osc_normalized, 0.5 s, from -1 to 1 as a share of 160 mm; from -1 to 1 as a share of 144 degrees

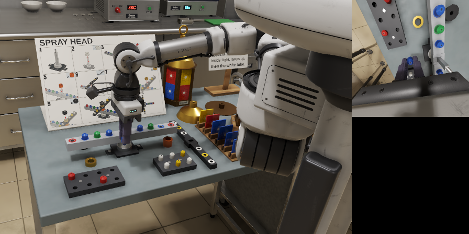R 649 -31 99, 0 1 -100, 92 -38 -1, 15. Base. Camera 45 507 590, 56 -69 -46, -75 -66 9

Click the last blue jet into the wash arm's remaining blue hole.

[0.092, -0.697, 0.065, 0.000, 0.000, 0.000, 0.99, 0.000, 0.000, 0.000]
